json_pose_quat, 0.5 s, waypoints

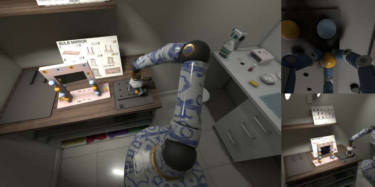R 520 79 45, 1 0 -100, -87 49 -1, 26, tips 0 -20 147, 18 10 147, -18 11 148. Base. Head -10 55. Camera 11 139 755, 56 -10 -82, -17 -99 0
{"arm": {"position": [0.520, 0.079, 0.045], "rotation": [0.005, -0.503, 0.864, -0.001], "gripper": 0.026, "thumb": [0.000, -0.020, 0.147], "index": [0.018, 0.010, 0.147], "middle": [-0.018, 0.011, 0.148]}, "base": [0.000, 0.000, 0.000], "head": [-0.171, 0.964]}

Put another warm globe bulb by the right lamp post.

{"arm": {"position": [0.519, 0.082, 0.059], "rotation": [0.001, -0.507, 0.862, -0.009], "gripper": 0.008, "thumb": [0.000, -0.010, 0.142], "index": [0.004, 0.002, 0.139], "middle": [-0.005, 0.003, 0.140]}, "head": [-0.169, 0.964]}
